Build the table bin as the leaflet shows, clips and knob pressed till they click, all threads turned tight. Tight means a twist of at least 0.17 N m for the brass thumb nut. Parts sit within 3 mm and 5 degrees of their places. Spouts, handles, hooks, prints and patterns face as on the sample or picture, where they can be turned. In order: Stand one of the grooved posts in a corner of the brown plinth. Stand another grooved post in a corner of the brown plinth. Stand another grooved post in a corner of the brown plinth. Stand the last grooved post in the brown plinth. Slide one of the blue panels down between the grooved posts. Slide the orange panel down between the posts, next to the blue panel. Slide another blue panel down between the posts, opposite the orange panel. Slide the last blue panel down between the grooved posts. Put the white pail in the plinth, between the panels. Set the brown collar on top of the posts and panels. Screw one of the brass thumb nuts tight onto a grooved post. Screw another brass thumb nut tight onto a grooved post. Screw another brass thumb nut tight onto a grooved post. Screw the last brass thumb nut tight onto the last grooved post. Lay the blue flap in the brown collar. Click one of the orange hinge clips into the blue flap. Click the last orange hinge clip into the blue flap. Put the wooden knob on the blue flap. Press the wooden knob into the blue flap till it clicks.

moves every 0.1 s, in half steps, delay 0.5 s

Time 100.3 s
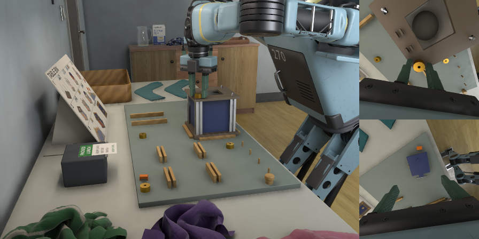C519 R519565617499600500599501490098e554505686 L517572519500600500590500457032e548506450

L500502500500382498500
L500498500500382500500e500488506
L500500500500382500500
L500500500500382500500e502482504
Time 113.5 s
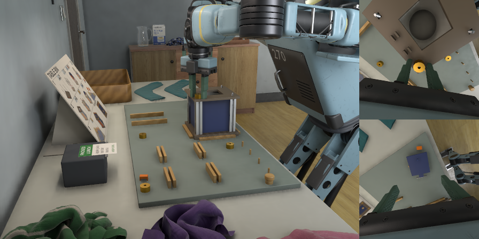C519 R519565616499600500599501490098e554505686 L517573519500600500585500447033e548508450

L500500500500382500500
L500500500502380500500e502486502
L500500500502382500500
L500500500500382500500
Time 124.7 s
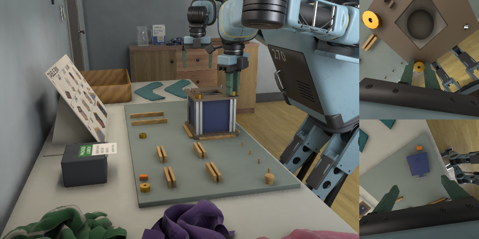C519 R519565617499600500599501490098e554505686 L546572525500600500577500564023e550502449

L500502498500620500500
L500502498500620500500e500506498
L500502498500618500500
L500502498500618500500
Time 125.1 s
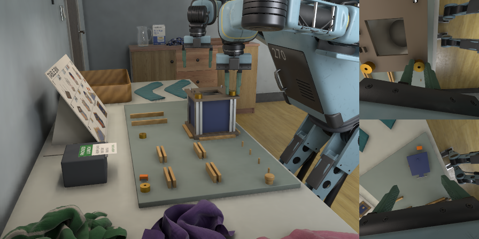C519 R519565617499600500599501490098e554503686 L546572525500600500598500480023e550503449

L500502498500618500500e500506498
L500502498500620500500
L500502498500620500500
L498502498500618500500e500506498
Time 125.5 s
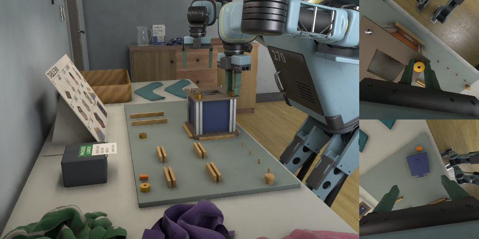C519 R520565617499600500599501490098e554505686 L546572525500600500546500411023e549505449

L498502498500618500500
L498502500500610500500e500504500
L500502500500570500500
hold
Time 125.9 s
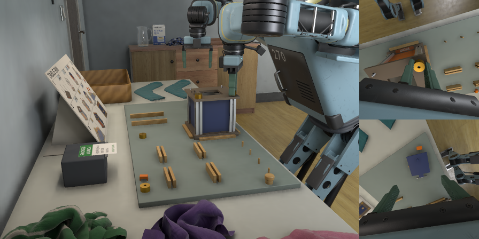C519 R519565617499600500599501490098e554505686 L546572525500600500460500409023e549507448

L500502500500504500500
hold
hold
L500502500500498500510
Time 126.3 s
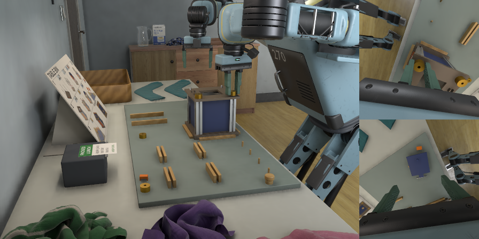C519 R520565617499600500599501490098e554505686 L546572525500600500404500471023e549508448

L500502500500498500509
hold
L500500500
L500500500500492500500
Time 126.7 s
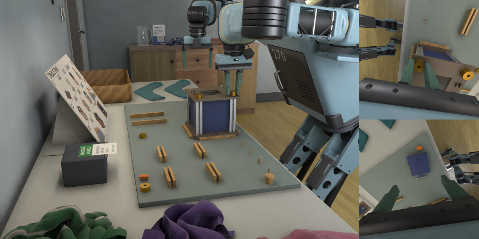C519 R519565617499600500599501490098e554504686 L546572525500600500401500483023e549508448

L500500500500454500500
L500500500500410500500e500496502
L500500500500388500500
L500498500500384500500e500492502
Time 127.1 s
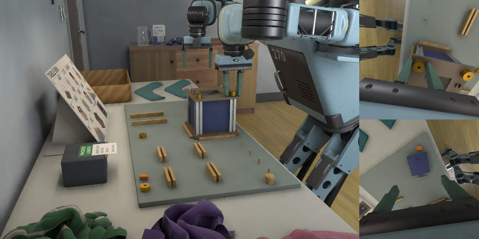C519 R519565617499600500599501490098e554504686 L546572525500600500402500482032e549508448

L500498500500382500500
L500500500500382500500e502488500
L500500500500382500500
L500502500500380500500
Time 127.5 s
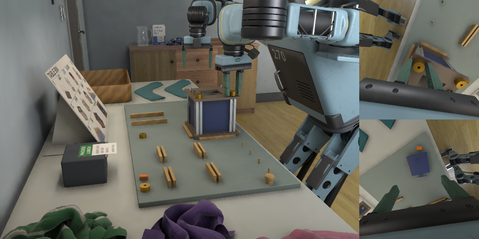C519 R519565616499600500599501490098e554505686 L546572525500600500413500450032e549508448

L500502500500380498500e500494500
L500498500500382500500
L500500500500382500500
L500500500500382500500e500494504
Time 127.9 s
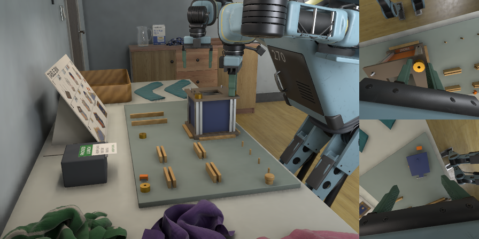C519 R520565617499600500599501490098e554505686 L546572525500600500483500401032e549506448

L500500500500382500500
L500500500500382500500e502486502
L500498502500382500500
L498500502500380498500
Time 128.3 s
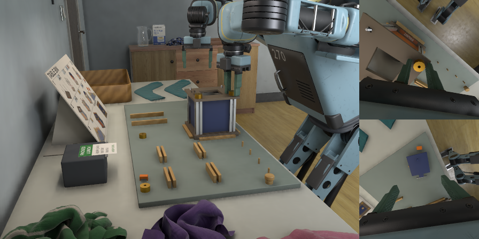C519 R519565617499600500599501490098e554505686 L546572525500600500567500425032e550505448

L500504500500380498500e500494498
L500500498500382500500
L500498500500382500500
L500498500500382500500e502486498
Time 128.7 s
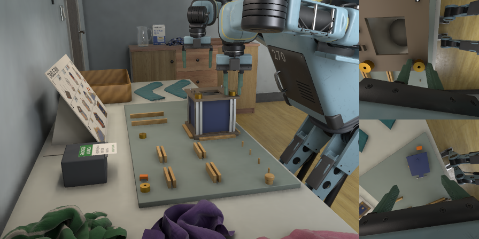C519 R519565617499600500599501490098e554504686 L546572525500600500600500505032e550503449

L500500500500380500500
L500500500500380500500
L500500500500382500500e500488502
L500500500500382500500
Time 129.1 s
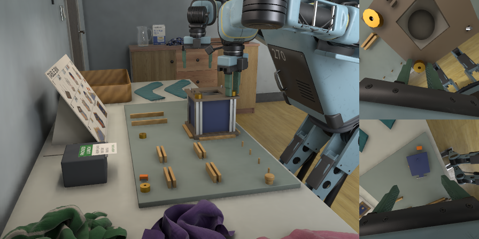C519 R519565617499600500599501490098e554504686 L546573525500600500559500581032e550501449

L500500500502382500500
L500500500500386500500e502490500
L500500500500426500500
L500500500500472500483
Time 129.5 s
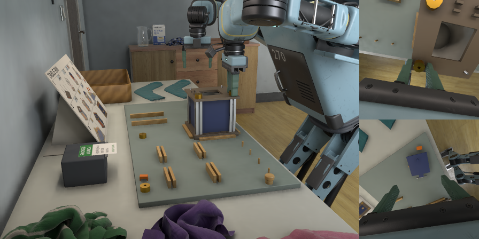C519 R519565617499600500599501490098e554505686 L546572525500600500474500597032e550499450

L500500500
hold
hold
L498500500500506500500
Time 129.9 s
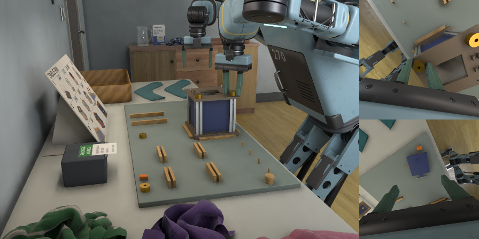C519 R519565616499600500599501490098e554505686 L546572525500600500409500542032e550497450

L498500500500546500491
L498500500500590500500e498508498
L500500500500612500500
L500500500500618500500e498506498
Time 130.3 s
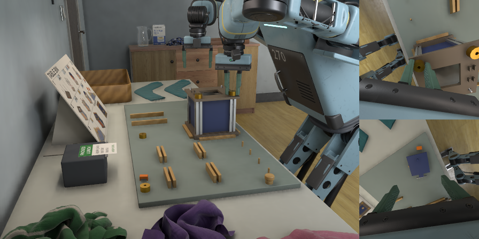C519 R520565616499600500599501490098e554505686 L546572525500600500405500530024e550496450

L500500500500620500500
L500500500500620500500
L500500500500618500500e498510498
L500500500500618500500
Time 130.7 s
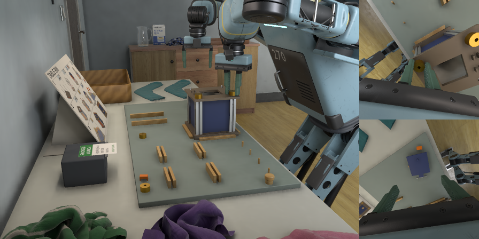C519 R520565616499600500599501490098e554505686 L546572525500600500420500560023e550498450

L500500500500620500500e500504494
L500500500500620500500
L500500500500618500500
L500500500500618500500e498510496
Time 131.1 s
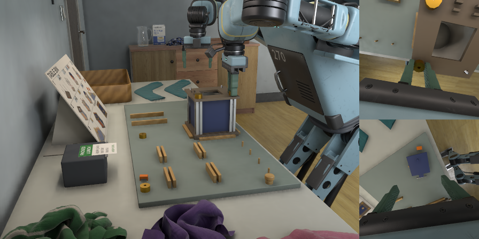C519 R519565617499600500599501490098e554505686 L546572525500600500497500600023e550500450

L500500500500618500500
L498500498500618500500e500508498
L498500498500620500500
L498500500500620500500e500504496
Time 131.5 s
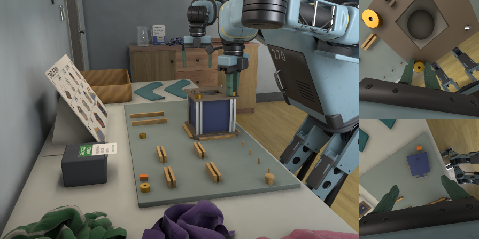C519 R519565617499600500599501490098e554504686 L546572525500600500576500565023e550502449

L498500500500618500500
L498500500500618500500e500504498
L498500500500618500500
L498500500500618500500e500502498
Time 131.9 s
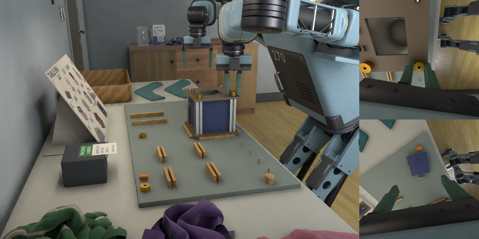C519 R519565617499600500599501490098e554505686 L546572525500600500598500483023e549504449

L498500500500620500500
L498500500500620500500
L498500500500618500500e500504496
L498500500500618500500
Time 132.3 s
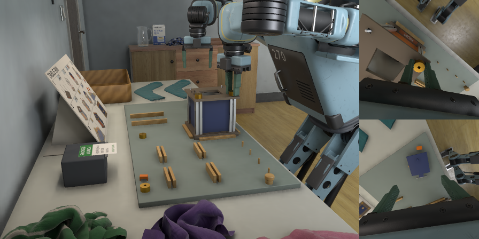C519 R520565616499600500599501490098e554505686 L546573525500600500548500412023e549505449

L498500500500618500500
L498500500500614500500e500502500
L498500500500574500500
L498500500500528500500
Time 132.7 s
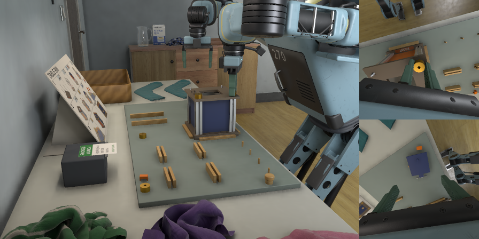C519 R520565616499600500599501490098e554505686 L546573525500600500462500408023e549507448

L498500500500506500500
hold
hold
L498500500500498500510
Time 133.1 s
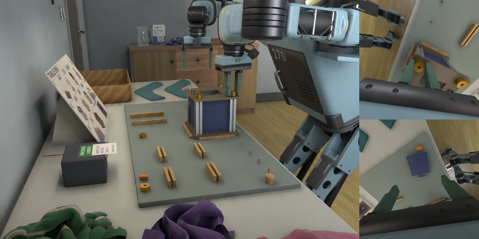C519 R519565617499600500599501490098e554504686 L546573525500600500405500470023e549508448

L498500500500498500509
hold
hold
L502500500500494500500
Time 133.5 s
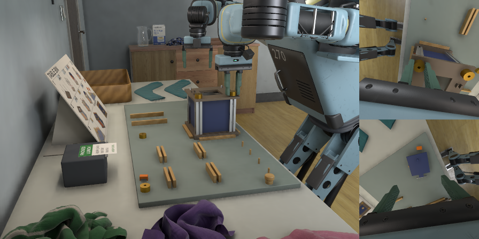C519 R520565617499600500599501490098e554504686 L546573525500600500401500483023e549508448

L502500500500456500500
L500502500500410500500
L500502500500386500500e500494500
L500500500500382500500
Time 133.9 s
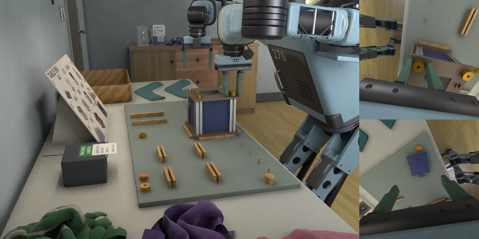C519 R519565617499600500599501490098e554504686 L546573525500600500402500482032e549508448

L500498502500382500500
L500498500500382500500e502488502
L500500500500382500500
L500500500500380500500
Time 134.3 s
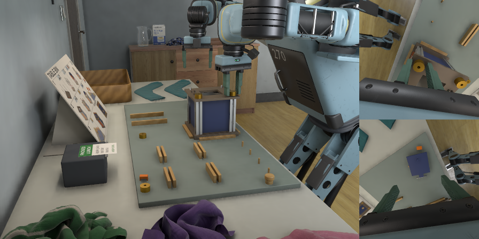C519 R519565617499600500599501490098e554504686 L546573525500600500413500451032e549508448

L502502500500380498500e500494500
L500500500500382500500
L500500500500382500500
L500500500500382500500e500494504
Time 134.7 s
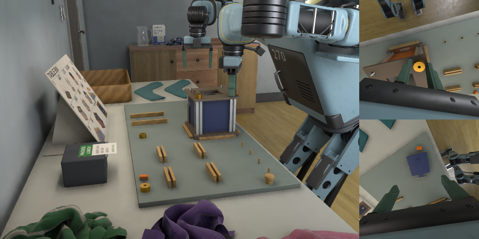C519 R519565617499600500599501490098e554504686 L546573525500600500483500401032e549506448

L500500500500382500500
L500500500500382500500e500492502
Re500492498 L500498500500382500500
L500500500500380498500
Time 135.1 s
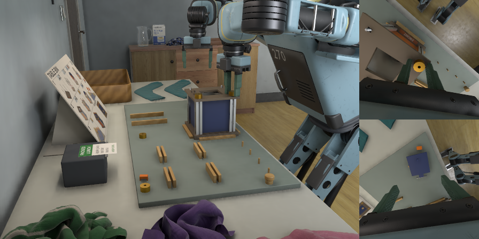C519 R519565617499600500599501490098e554504686 L546573525500600500567500425032e549505449

L500500500500380500500
L500504500500382498500e500496504
L500498500500382500500
L500498500500380500500
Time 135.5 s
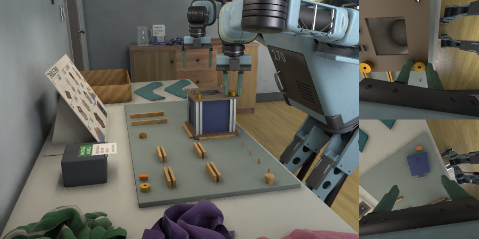C519 R519565617499600500599501490098e554505686 L546573525500600500600500505032e550503449

L500500500502382500500e502492502
L500500500502382500500
L500500500500382500500e502484502
L500498500500382500500
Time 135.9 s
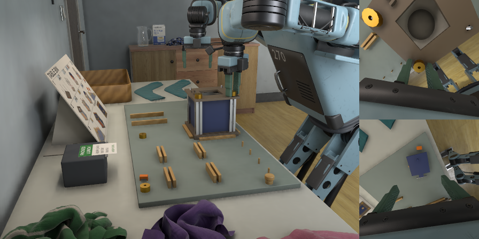C519 R519565616499600500599501490098e554504686 L546573525500600500559500581032e550502449

L500500500500382500500
L500502500500386498500
L500500500500426500500
L500500500500472500483
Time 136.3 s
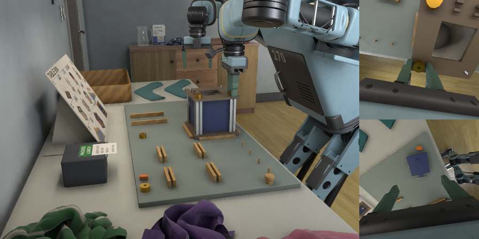C519 R519565617499600500599501490098e554505686 L546573525500600500474500597032e550500449

hold
hold
hold
L498500500500506500500
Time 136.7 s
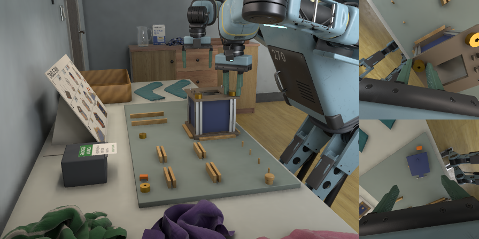C519 R519565617499600500599501490098e554504686 L546573525500600500409500542032e550498450

L498500500500544500500e500498500
L498500500500590500500
L498500500500614500500e498506498
L498500500500618500500
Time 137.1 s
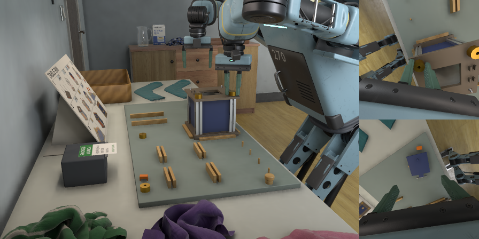C519 R519565617499600500599501490098e554504686 L546573525500600500405500530024e550498450

L498500500500618500500
L498500500500620500500e498510498
L498500500500618500500
L498500500500618500500e500504494
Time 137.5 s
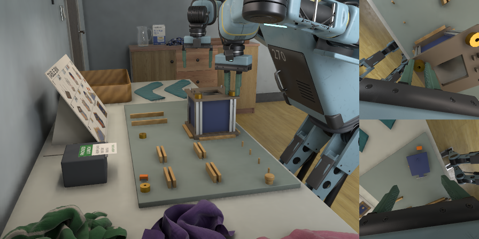C519 R519565617499600500599501490098e554504686 L546573525500600500420500560024e550498450

L498500500502618500500
L498500500502620500500
L498500500500620500500e498510498
L498500500502618500500
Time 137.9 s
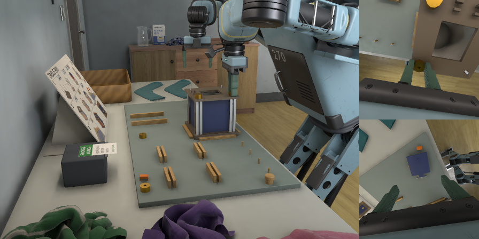C519 R519565616499600500599501490098e554504686 L546573525500600500497500600024e550500450

L498500500502618500500e502502496
L498500500500618500500
L498500500500620500500
L500500500502620500500
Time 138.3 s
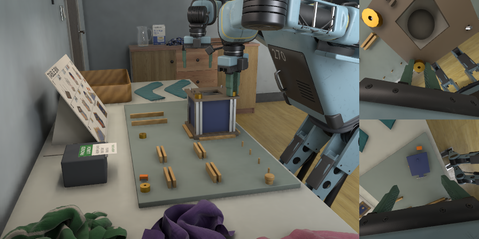C519 R520565617499600500599501490098e554504686 L546573525500600500576500565024e550503449

L500500500500618500500e500504494
L500500500500618500500
L498502500500618500500
L498502500500620500500e500502496
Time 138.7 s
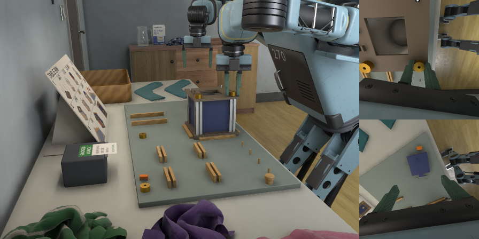C519 R519565617499600500599501490098e554503686 L546573525500600500598500482024e549503449

L498502500500620500500
L500502500500618500500
L500502500500618500500
L500502500500618500500e500502496
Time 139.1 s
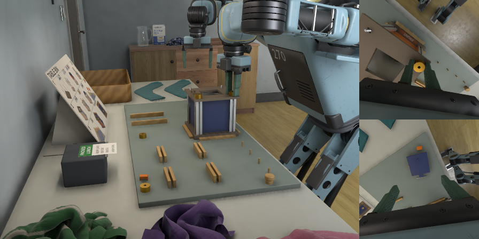C519 R519565617499600500599501490098e554504686 L546573525500600500548500412024e549505449

L500502500500618500500
L500502500500614500500
L500502500500574500500
L500502500500528500500
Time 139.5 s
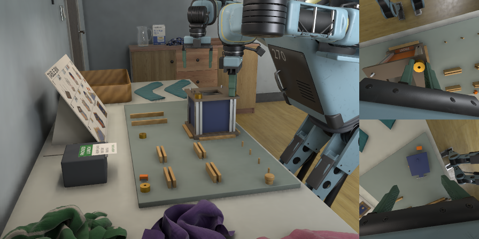C519 R520565617499600500599501490098e554504686 L546573525500600500462500408024e549507448

hold
hold
L500502500500500500510
L500502500500500500509
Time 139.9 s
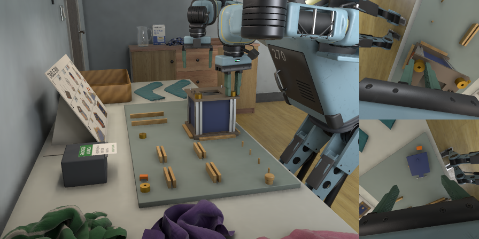C519 R519565617499600500599501490098e554504686 L546573525500600500405500470024e549508448

hold
hold
L500498500500494500500
L500498500500456500500e500494502
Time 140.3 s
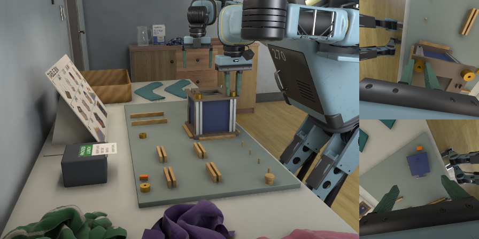C519 R519565617499600500599501490098e554504686 L546573525500600500402500482024e549509448

L498500500500412500500
L500500500500390500500e500494502
L500500500500386500500
L500500500500384500500e502488498
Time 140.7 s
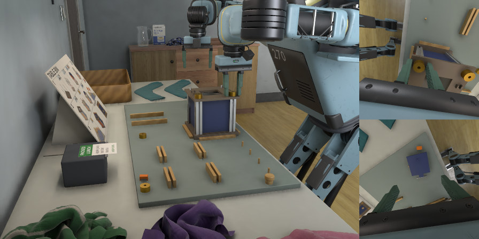C519 R519565617499600500599501490098e554504686 L546573525500600500402500482033e549509448

Re500500500 L500500500500384500500
L500500500500386500500
L502502500500386498500
L500498500500384500500e502488500
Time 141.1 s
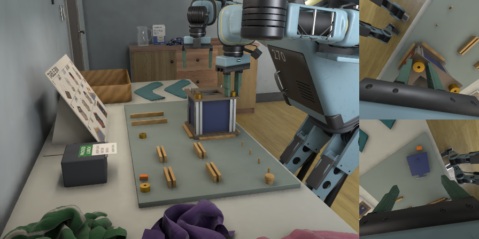C519 R519565617499600500599501490098e554504686 L546573525500600500425500434033e549508448

L500500500500390500500
L500500500500428500500
L500502500500472500483
hold
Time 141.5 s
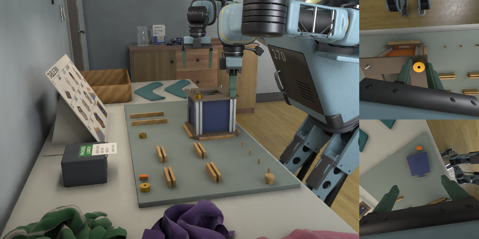C519 R519565617499600500599501490098e554504686 L546573525500600500501500400033e549507448

hold
hold
L500500500500506500500
L500500500500536500500
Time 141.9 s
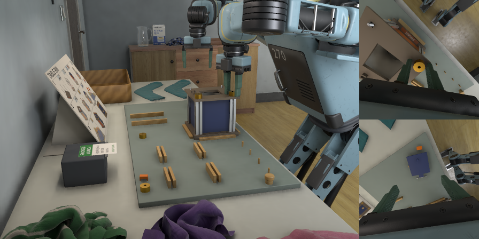C519 R519565617499600500599501490098e554504686 L546573525500600500568500427033e550505448

L500500500500574500500
L500500500500594500500e500500500
L500500500500596500500
L500500500500598500500
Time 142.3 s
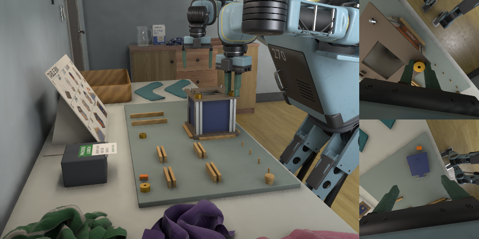C519 R519565616499600500599501490098e554504686 L546573525500600500570500428024e550505448

L500500500500598500500
L500500500500598500500e498504502
L500500500500594500500
L500500500500564500500
